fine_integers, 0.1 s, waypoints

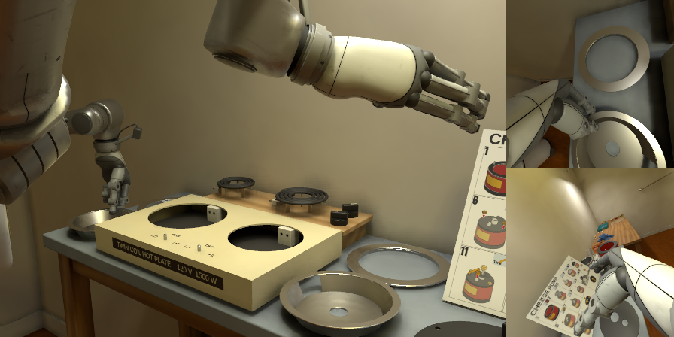R 486 -480 348, 89 2 -45, 1 -100 -2, 104, tips 9 -10 133, 25 112 135, 7 113 135, -11 113 131. L 497 320 27, -43 -37 -82, -62 -54 57, 1, tips 17 -40 135, 26 -58 135, 7 -56 136, -11 -44 71. Base. Camera -81 -773 412, 67 70 -23, 72 -70 -2
48648,-48040,34821,-26580,41,-16322,10370,876,-998,13307,2490,11227,13491,653,11271,13534,-1139,11311,13134,49729,31975,2672,23404,-10604,-3409,136,1668,-3953,13468,2571,-5824,13546,716,-5593,13584,-1094,-4360,7110,0,0,0

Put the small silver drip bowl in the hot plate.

48627,-48033,34836,-26573,39,-16335,10370,877,-993,13309,2491,11221,13493,655,11266,13535,-1140,11305,13136,49716,31934,2834,23402,-10602,-3410,0,1677,-4052,13405,2562,-5603,13531,707,-5560,13474,-1116,-4364,7175,-1,11,0
